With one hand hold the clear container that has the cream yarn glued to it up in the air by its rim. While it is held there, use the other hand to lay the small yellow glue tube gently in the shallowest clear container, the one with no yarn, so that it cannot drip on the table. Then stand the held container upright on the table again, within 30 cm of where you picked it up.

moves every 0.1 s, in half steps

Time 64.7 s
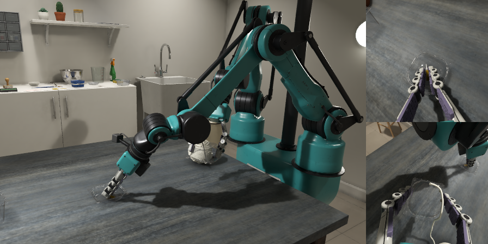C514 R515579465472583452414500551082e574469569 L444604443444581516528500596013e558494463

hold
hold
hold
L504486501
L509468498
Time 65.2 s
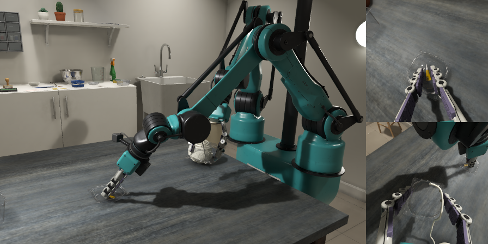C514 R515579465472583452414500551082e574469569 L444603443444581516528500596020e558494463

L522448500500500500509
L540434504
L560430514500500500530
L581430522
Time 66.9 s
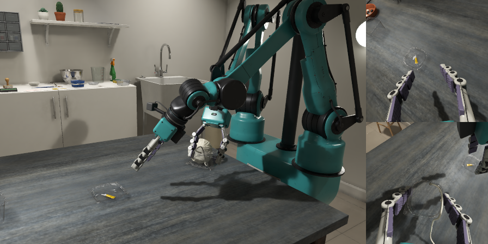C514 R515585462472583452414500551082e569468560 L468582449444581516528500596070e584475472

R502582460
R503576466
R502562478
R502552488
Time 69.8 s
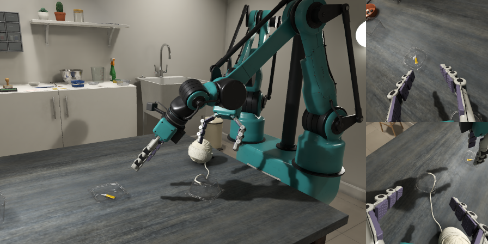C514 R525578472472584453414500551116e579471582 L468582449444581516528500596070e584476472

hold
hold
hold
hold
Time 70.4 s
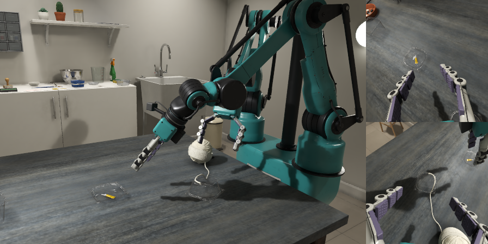C514 R525578472472583452414500551116e579471582 L468582449444581516528500596070e584476472

done
